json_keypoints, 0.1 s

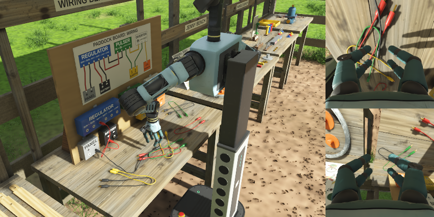R 297 -401 238, 7 2 -100, -17 99 0, 36, tips 19 -26 131, 19 26 131, -19 26 131, -19 -26 131. L 268 228 75, 0 0 -100, 99 -12 0, 35, tips 19 26 131, 19 -26 131, -19 -26 131, -19 26 131. Base. Camera -492 1227 992, 50 -72 -49, -83 -56 -2
{"right": {"points": [288.5, -402.6, 358.1, 301.7, -428.2, 238.3, 292.0, -373.1, 238.5], "thumb": [18.6, -26.1, 130.9], "index": [18.6, 26.1, 130.9], "middle": [-18.6, 26.0, 130.9], "ring": [-18.6, -25.9, 131.0]}, "left": {"points": [267.6, 227.5, 194.5, 295.0, 224.3, 74.5, 240.1, 230.8, 74.5], "thumb": [18.7, 25.5, 130.7], "index": [18.6, -25.9, 131.3], "middle": [-18.6, -26.4, 131.0], "ring": [-18.6, 26.1, 131.2]}, "base": [0.0, 0.0, 0.000]}

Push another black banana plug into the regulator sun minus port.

{"right": {"points": [288.1, -402.6, 358.2, 301.4, -428.4, 238.5, 291.7, -372.9, 238.6], "thumb": [18.6, -26.4, 131.0], "index": [18.6, 26.5, 131.0], "middle": [-18.6, 26.5, 131.1], "ring": [-18.6, -26.3, 131.1]}, "left": {"points": [267.3, 225.6, 182.7, 291.0, 222.1, 62.9, 245.5, 229.5, 62.6], "thumb": [18.7, 21.5, 130.7], "index": [18.6, -20.0, 131.3], "middle": [-18.6, -21.4, 131.0], "ring": [-18.6, 21.1, 131.2]}, "base": [0.1, 0.0, 0.000]}
